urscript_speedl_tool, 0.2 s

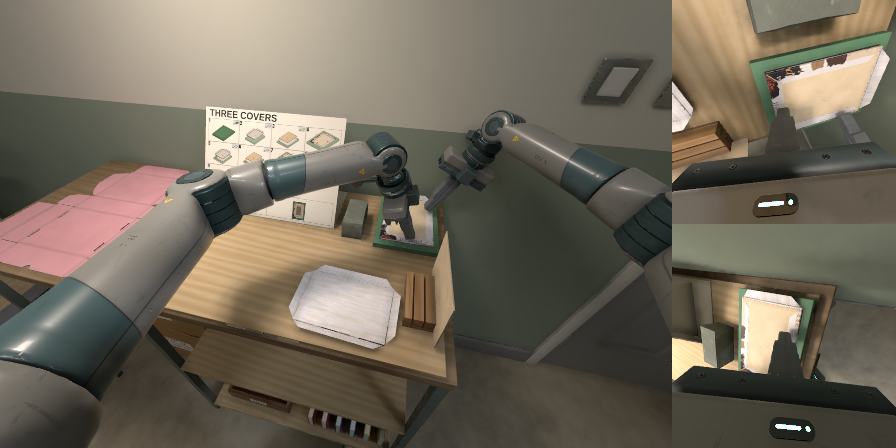R 270 473 623, -41 91 11, 88 42 -21, 0. L 192 483 514, 38 92 11, 24 -21 95, 0. Base. Camera 535, 0 66 75, 100 0 0

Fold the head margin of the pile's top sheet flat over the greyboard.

speedl(in_tool([0.115, -0.130, -0.056, -0.10, 0.51, -0.24]), a=5) # right
rq_move(255) # right
speedl(in_tool([0.000, 0.000, 0.000, 0.00, 0.00, 0.00]), a=5) # left
rq_move(255) # left
set_base([0.000, 0.000, 0.00])
